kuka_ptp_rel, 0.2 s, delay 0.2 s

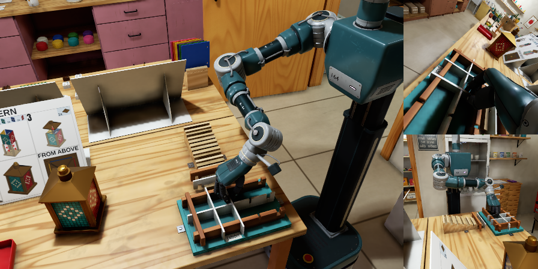R joints 72 13 -92 94 33 -85 96, 563 90 57, 4 4 -100, 98 -18 3, 0, tips 14 39 124, 24 54 125, 6 55 125, -10 43 55, -22 42 51. Torso joints 744. Base. Camera 905 638 849, -33 -69 -64, -89 45 -3

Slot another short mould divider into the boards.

PTP_REL {A1 0.07, A2 0.08, A3 0.08, A4 0.18, A5 0.07, A6 -0.13, A7 -0.02}
GRIP(6.2)
SET_thumb({thumb_x 0.0, thumb_y -2.2, thumb_z 0.2})
SET_index({index_x -0.3, index_y 2.1, index_z 0.2})
SET_middle({middle_x 0.0, middle_y 1.9, middle_z 0.2})
